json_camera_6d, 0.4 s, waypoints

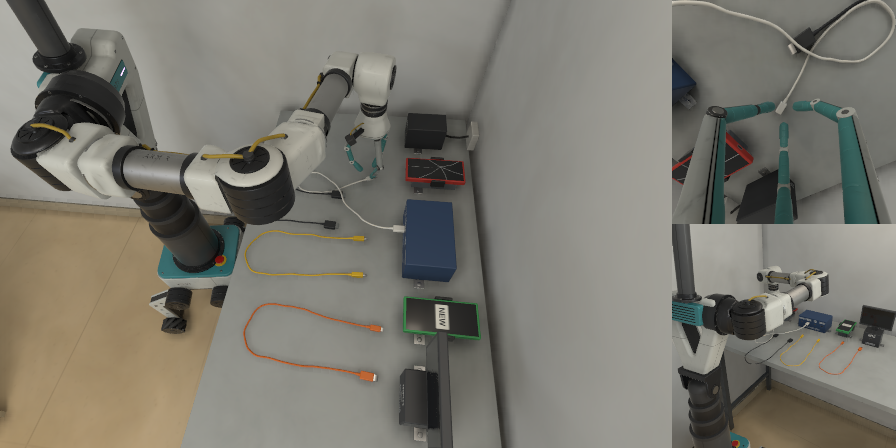R 91 -151 967, 3 53 85, -32 -80 51, 32, tips 0 -22 199, 19 11 200, -20 11 200. Base. Camera 781, -3 -53 -84
{"arm": {"position": [0.091, -0.151, 0.967], "rotation": [-0.946, 0.288, -0.149, -0.323, -0.796, 0.512], "gripper": 0.032, "thumb": [0.000, -0.022, 0.199], "index": [0.019, 0.011, 0.200], "middle": [-0.020, 0.011, 0.200]}, "base": [0.000, 0.000, 0.000]}

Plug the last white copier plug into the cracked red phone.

{"arm": {"position": [0.091, -0.133, 0.995], "rotation": [-0.946, 0.289, -0.148, -0.324, -0.796, 0.511], "gripper": 0.032, "thumb": [0.000, -0.022, 0.199], "index": [0.020, 0.011, 0.199], "middle": [-0.020, 0.012, 0.200]}, "base": [0.000, 0.000, 0.000]}
